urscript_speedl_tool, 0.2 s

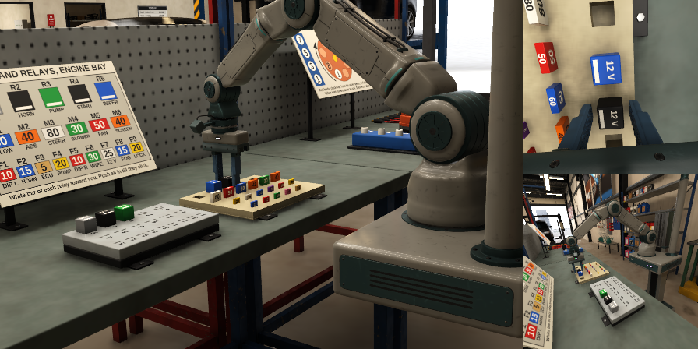R -97 356 1546, 1 100 0, -79 1 61, 43. Base. Camera 1247, -1 22 98, 100 4 0

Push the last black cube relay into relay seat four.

speedl(in_tool([0.000, 0.000, 0.000, -0.01, 0.00, 0.05]), a=5)
rq_move(203)
set_base([0.000, 0.000, 0.00])
